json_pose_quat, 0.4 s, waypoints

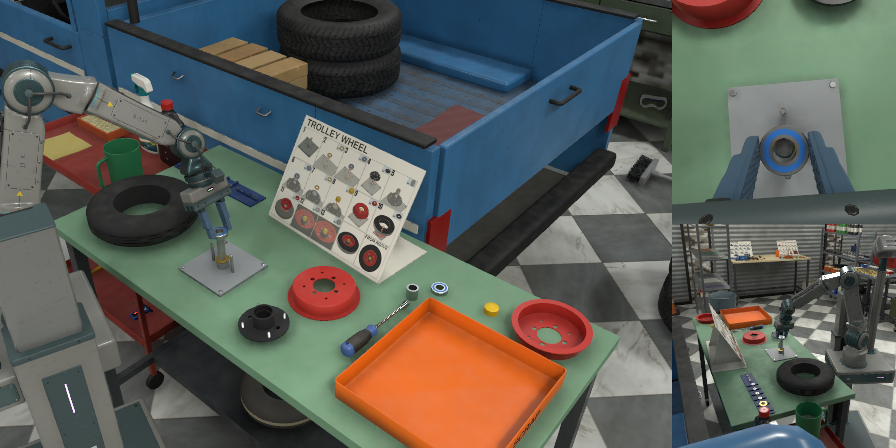R -37 -432 1001, -35 -12 -93, -31 95 0, 40. Base. Camera -1312 23 1939, 70 -43 -57, -52 -85 1
{"arm": {"position": [-0.037, -0.432, 1.001], "rotation": [0.188, 0.153, -0.970, 0.031], "gripper": 0.040}, "base": [0.000, 0.000, 0.000]}

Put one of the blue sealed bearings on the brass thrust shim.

{"arm": {"position": [-0.036, -0.432, 0.970], "rotation": [0.191, 0.154, -0.969, 0.028], "gripper": 0.036}}
